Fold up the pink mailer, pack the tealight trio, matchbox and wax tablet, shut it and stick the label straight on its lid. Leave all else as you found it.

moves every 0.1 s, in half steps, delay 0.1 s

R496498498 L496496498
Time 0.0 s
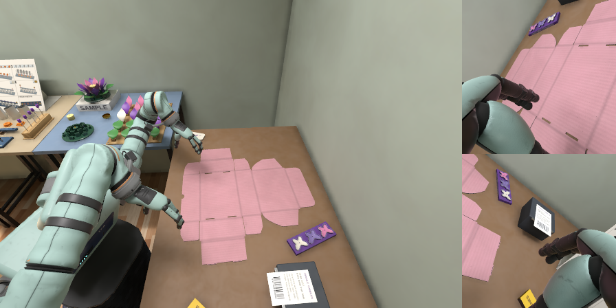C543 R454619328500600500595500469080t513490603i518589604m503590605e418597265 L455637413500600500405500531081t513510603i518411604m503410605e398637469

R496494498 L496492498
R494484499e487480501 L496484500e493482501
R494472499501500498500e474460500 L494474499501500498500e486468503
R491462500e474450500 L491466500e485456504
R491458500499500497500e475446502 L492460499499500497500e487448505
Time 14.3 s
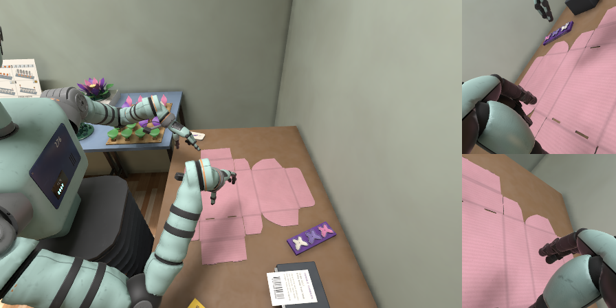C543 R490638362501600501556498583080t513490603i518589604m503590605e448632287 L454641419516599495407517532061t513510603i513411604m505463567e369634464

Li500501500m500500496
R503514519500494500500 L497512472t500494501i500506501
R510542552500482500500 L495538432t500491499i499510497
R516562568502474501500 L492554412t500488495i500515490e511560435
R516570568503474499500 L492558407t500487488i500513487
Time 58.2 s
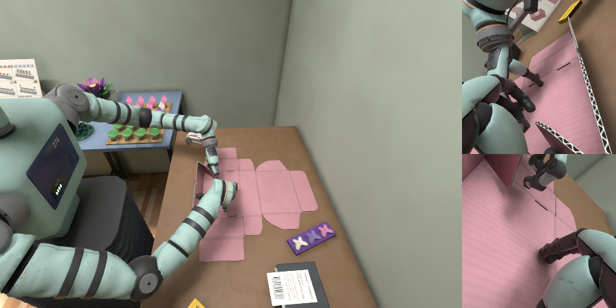C543 R495674380502600503532497595080t513491602i518589604m504590605e447633297 L476666402498597477463521591030t513490591i513431591m505463562e403630456

L475508478501514498500
L487504490
hold
L502500501500500500500
Rm501497502
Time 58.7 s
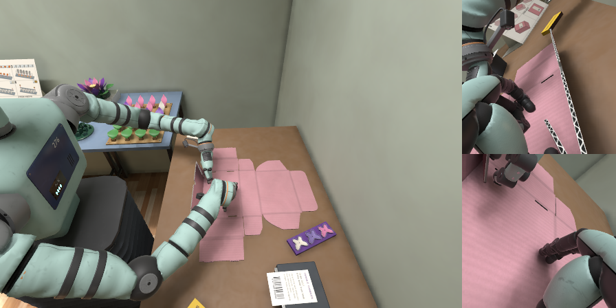C543 R495674380502600503532497595080t513491602i518589604m504590605e447633297 L472667399498598478470520593031t512490591i513431591m505463562e401631456

Lt500501500
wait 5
Lt501500500
hold
Rm501497501
hold
L504500502
Rm501497502 L519496512498492504500
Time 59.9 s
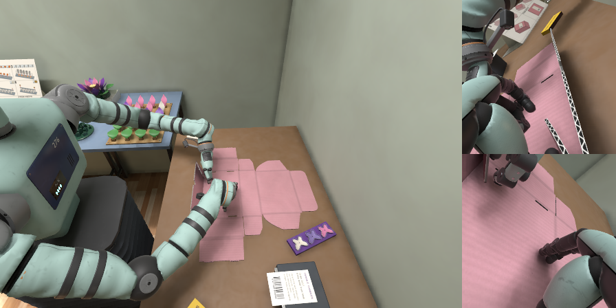C543 R495674380502600502532497595080t513491602i518589604m504590605e447633297 L472667399498598478470520593031t513490591i513431591m505463562e402631456

L536490529498480506500
L541492542497470507500
L537496551496466509500
L522486551494466508500
L507470549495468507500
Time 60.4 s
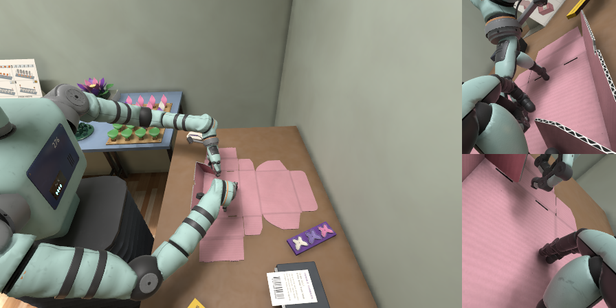C543 R495674380502600502532497595080t513491602i518589604m503590605e447633297 L481665409497597474448520583031t513490591i513431591m505463562e401628458

L492450543498480506500
L485436535499492502500
L514454539500496500500
L559484550503496497500
L584502554508494497500
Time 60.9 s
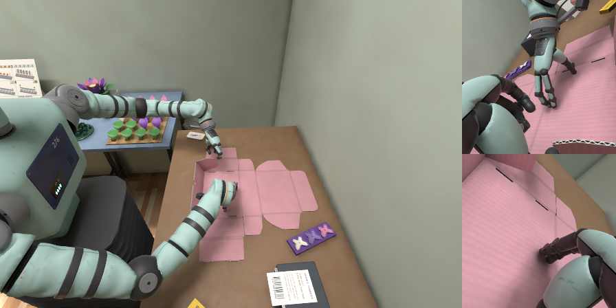C543 R495674380502600502532497595080t512491602i518589604m503590605e447633297 L482653421499596473436520574031t513490591i513431591m505463562e401621464

L589508552513492495500
L590518543514490493500
L592530535514488493500
L591540526515488491500
L585548520515488491500
